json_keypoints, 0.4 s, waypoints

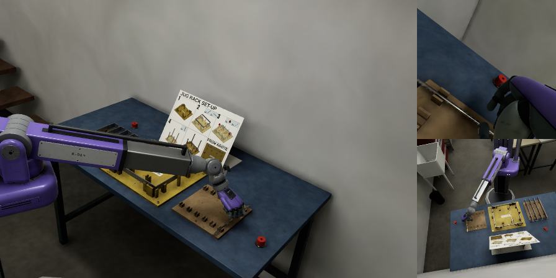R 773 -294 29, 7 3 -100, 37 -93 0, 7, tips 18 29 104, 18 66 105, 6 36 87, -9 31 78, -19 33 70. Base. Camera -5 -1280 1105, 46 73 -50, 87 -49 9
{"arm": {"points": [764.4, -297.2, 148.3, 767.8, -281.2, 28.6, 777.8, -306.2, 28.6], "thumb": [17.7, 29.4, 104.3], "index": [17.9, 66.4, 105.4], "middle": [6.2, 36.3, 86.9], "ring": [-8.6, 31.2, 78.4], "little": [-18.6, 32.7, 70.4]}, "base": [0.0, 0.0, 0.000]}

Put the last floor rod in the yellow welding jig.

{"arm": {"points": [765.2, -297.3, 119.8, 769.9, -284.4, 0.1, 777.3, -303.0, 0.1], "thumb": [17.7, 34.4, 104.3], "index": [18.9, 58.7, 104.1], "middle": [6.2, 36.5, 86.7], "ring": [-8.9, 31.3, 77.5], "little": [-18.2, 32.7, 70.4]}, "base": [-0.1, 0.0, 0.000]}
